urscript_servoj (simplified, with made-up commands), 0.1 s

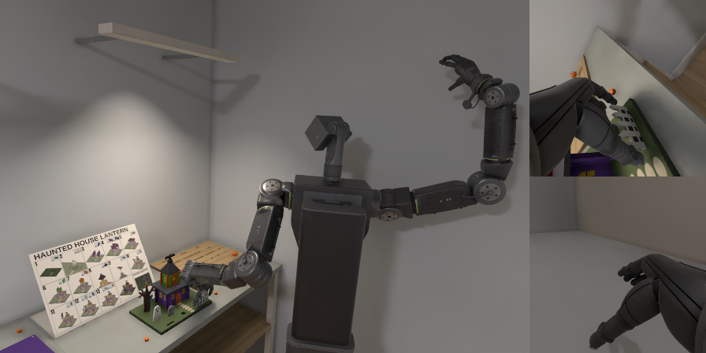R joints 38 109 58 85 128 -60 -17, 126 -361 960, 96 28 -6, -8 45 89, 81, tips 13 -10 103, 18 89 104, 3 90 105, -11 90 102, -24 88 86. L joints -57 0 58 105 90 -62 -109, 48 466 38, 14 25 -96, -89 46 -1, 52, tips 12 5 104, 12 -81 105, 5 -37 56, -8 -34 51, -18 -34 45. Torso joints 855. Base. Camera -1123 108 818, 97 11 -21, 12 -99 6
right: servoj([0.6647, 1.9027, 1.0197, 1.4826, 2.2342, -1.0475, -0.2899])
right: rq_move(0)
right: set_thumb([0.013, -0.010, 0.103])
right: set_index([0.018, 0.089, 0.104])
right: set_middle([0.003, 0.090, 0.105])
right: set_ring([-0.011, 0.090, 0.102])
right: set_little([-0.024, 0.088, 0.086])
left: servoj([-0.9862, -0.0032, 1.0124, 1.8248, 1.5716, -1.0823, -1.9039])
left: rq_move(90)
left: set_thumb([0.012, 0.005, 0.104])
left: set_index([0.012, -0.081, 0.105])
left: set_middle([0.005, -0.037, 0.056])
left: set_ring([-0.008, -0.034, 0.051])
left: set_little([-0.018, -0.034, 0.045])
set_torso([0.855])
set_base([0.000, 0.000, 0.0000])

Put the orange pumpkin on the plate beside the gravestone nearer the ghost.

left: servoj([-1.0056, -0.0060, 1.0254, 1.8593, 1.5783, -1.0909, -1.8794])
left: rq_move(82)
left: set_thumb([0.012, 0.006, 0.104])
left: set_index([0.012, -0.085, 0.105])
left: set_middle([0.005, -0.037, 0.061])
left: set_ring([-0.008, -0.034, 0.055])
left: set_little([-0.018, -0.034, 0.047])
set_base([0.000, 0.000, 0.0001])
